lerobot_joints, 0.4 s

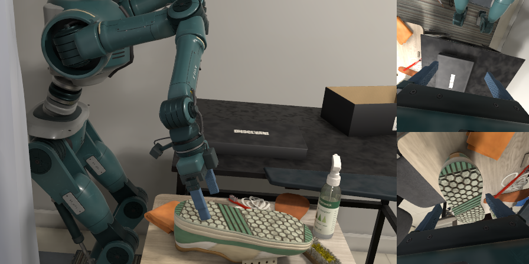R joints 111 5 118 99 98 59 82, 421 -549 133, 38 -6 -92, 16 99 0, 103. L joints 114 6 -86 95 -66 94 -89, 348 -56 322, 0 0 -100, 0 100 0, 110. Torso joints 369. Camera 387 -1446 662, 0 92 -38, 100 3 7
{"right_j1.pos": 110.7, "right_j2.pos": 5.3, "right_j3.pos": 118.0, "right_j4.pos": 99.0, "right_j5.pos": 97.6, "right_j6.pos": 59.5, "right_j7.pos": 81.9, "right_grip.pos": 93, "left_j1.pos": 113.8, "left_j2.pos": 6.3, "left_j3.pos": -86.0, "left_j4.pos": 95.3, "left_j5.pos": -65.8, "left_j6.pos": 94.0, "left_j7.pos": -89.3, "left_grip.pos": 100, "t1.pos": 369.2}

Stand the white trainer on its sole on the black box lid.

{"right_j1.pos": 108.9, "right_j2.pos": 5.3, "right_j3.pos": 119.3, "right_j4.pos": 97.7, "right_j5.pos": 99.0, "right_j6.pos": 58.0, "right_j7.pos": 82.6, "right_grip.pos": 100, "left_j1.pos": 113.8, "left_j2.pos": 6.2, "left_j3.pos": -86.1, "left_j4.pos": 95.2, "left_j5.pos": -65.8, "left_j6.pos": 94.0, "left_j7.pos": -89.4, "left_grip.pos": 100, "t1.pos": 369.1}
